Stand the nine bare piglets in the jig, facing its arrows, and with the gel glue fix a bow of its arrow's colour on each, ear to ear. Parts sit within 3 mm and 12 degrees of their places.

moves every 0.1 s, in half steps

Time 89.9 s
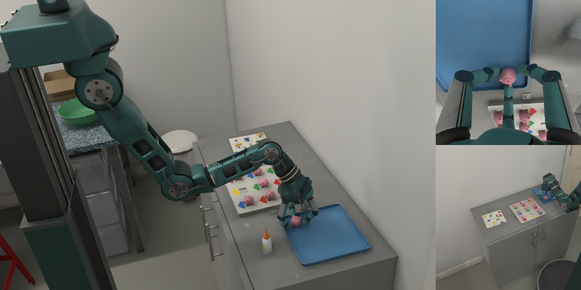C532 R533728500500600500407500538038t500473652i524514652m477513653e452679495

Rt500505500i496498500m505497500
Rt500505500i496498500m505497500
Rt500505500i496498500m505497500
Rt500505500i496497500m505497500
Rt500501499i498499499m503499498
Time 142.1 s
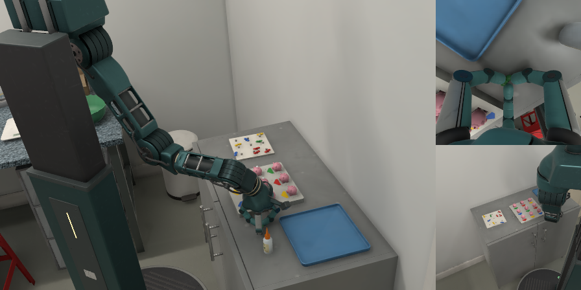C532 R506736503500600500409500458012t500485636i512507636m488507636e435673531

R498482502
R500464502500502500500
R501446506500504500500
R503428526500506500500
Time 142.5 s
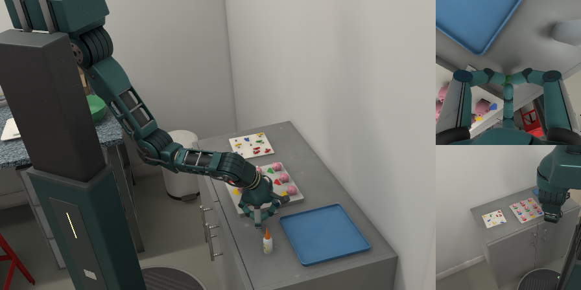C532 R506729504500600500409500460012t500485636i512507636m488507636e434674532

R507420552500506500500
R513436583500508500500
R514462605500508502500
R516484617500508502500
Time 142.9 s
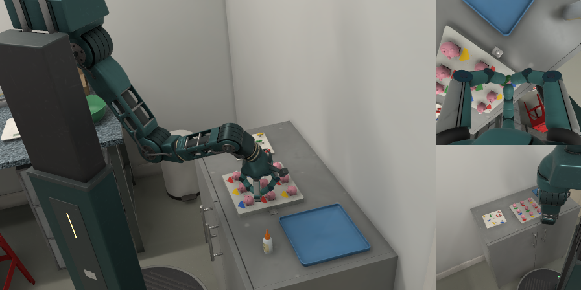C532 R508716520500600500406500465012t500485636i512507636m488507636e434676539

R516498617500508500500
R514506607500508500500
R513512593502508500500
R509516563502506500500
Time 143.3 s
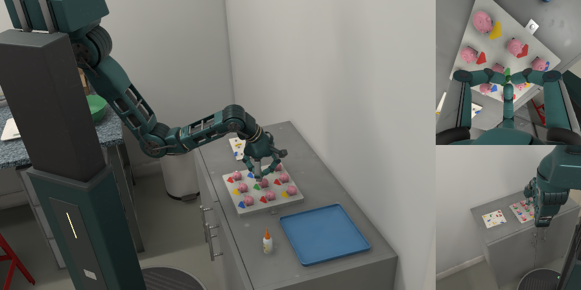C532 R511716543500600500405500470012t500485636i512507636m488507636e433678549

R505518536i499498499m500499500
R502512514i499498499m500499500
R501504504i499498499m500499500
Ri499498499m500499500
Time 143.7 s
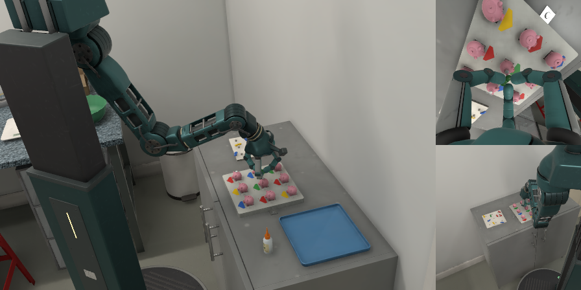C532 R512719547500600500404500471012t500485636i512507636m488507636e432678551

Ri499498499m500498500
Ri499498499m500498500
R501508496503494495500i499498499m500498500
R503516494507486493500i499498499m500498500
